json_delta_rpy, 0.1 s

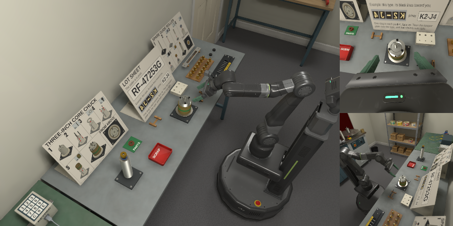R 508 138 191, 67 16 -72, 24 -97 0, 100. Base. Camera 86 1146 1293, 33 -55 -76, -86 -52 0

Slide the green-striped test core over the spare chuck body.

{"arm": {"position": {"x": 0.1, "y": 0.1, "z": 1.0}}}
